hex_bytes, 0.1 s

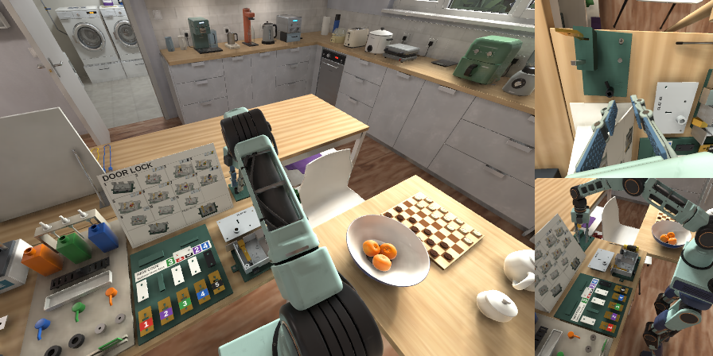R -135 676 669, -7 99 -9, 71 -1 -70, 32. Base. Camera 771, 0 69 73, 100 0 0

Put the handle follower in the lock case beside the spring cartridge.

8557B18267EF7F7753C4B800800800
